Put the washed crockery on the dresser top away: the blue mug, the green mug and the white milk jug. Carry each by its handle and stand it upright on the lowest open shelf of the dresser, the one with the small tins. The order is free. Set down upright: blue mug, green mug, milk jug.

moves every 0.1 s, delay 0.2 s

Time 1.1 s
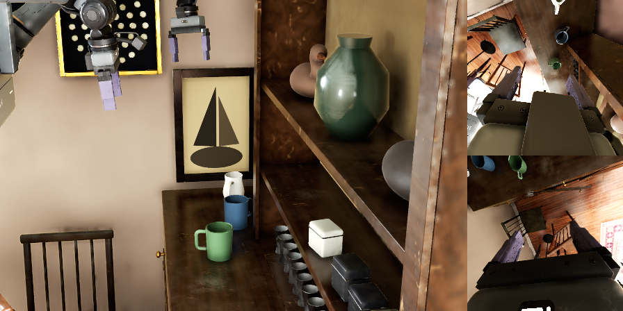C518 R427593634508599509504508400094e372520569 L467588746507599486594489467094e383521764

hold
B501498496
B502492485
B503485470
B504478457
B506472446
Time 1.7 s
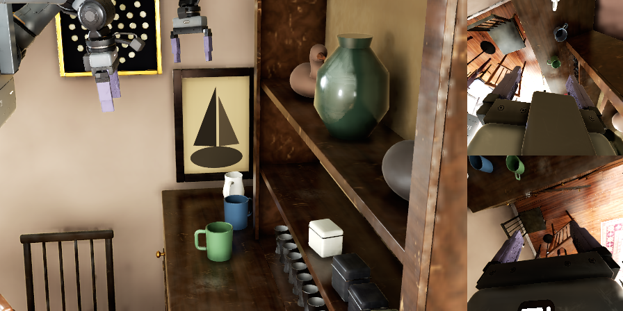C518 R425593623509599508497508400094e368520564 L472588732506599486591489461094e388521758

B507468437
B507465431
B507464429
B506464430
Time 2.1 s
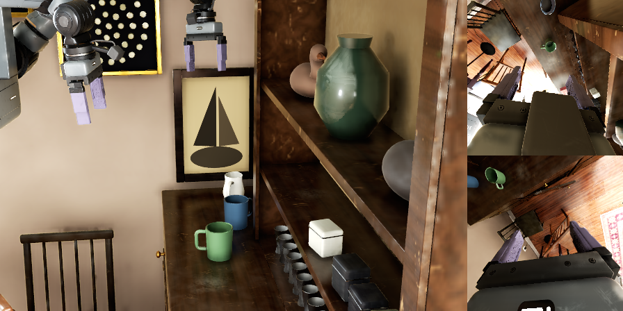C518 R416593589510599506477509403094e350520544 L484588687503599485582489444094e406521731

B506467435
B506470442
B505476452
B504482464
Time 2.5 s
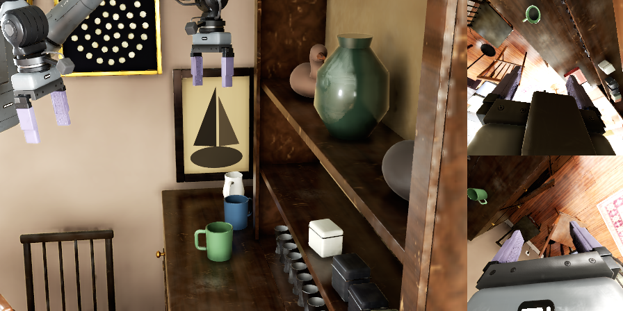C518 R402593562511599505461509408094e325520526 L486588646500599485571489430094e418521698

B502489478
hold
hold
hold
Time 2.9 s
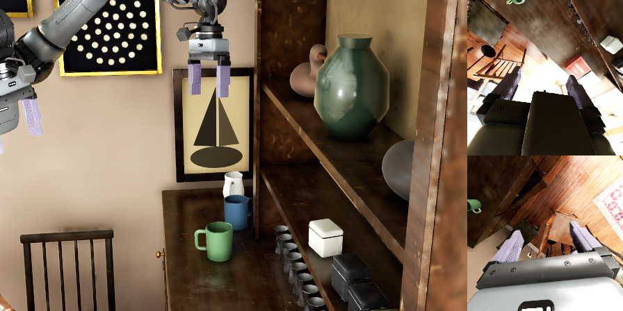C518 R394593551512599504454509412094e315520521 L484588628499599485565489425094e421521685

hold
hold
L499501501500499500460
L495504505501496500460
